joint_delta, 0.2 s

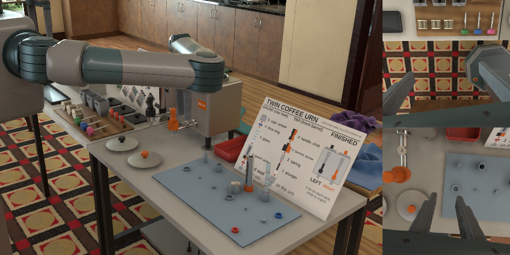R joints 84 49 -86 112 -97 90 -105, 575 -260 220, 6 -1 -100, -21 -98 0, 38. L joints 125 80 -98 118 -71 110 -139, 420 472 432, 0 0 -100, 0 -100 0, 128. Torso joints 754. Base. Camera -402 -1267 790, 65 64 -41, 71 -71 1

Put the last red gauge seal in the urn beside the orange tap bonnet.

R471589493542471470471500 L500500500500500500501500 B500500500
